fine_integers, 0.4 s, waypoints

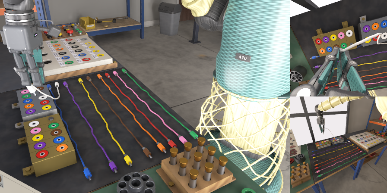R 912 -296 226, 3 -2 -100, -80 -60 -1, 8. Base. Camera 1183 324 531, -66 -56 -51, -65 76 0
91201,-29562,22644,28077,-14007,483,808,0,0,0

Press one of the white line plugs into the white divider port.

90374,-32817,22169,28732,-9592,4135,0,-24,0,-2
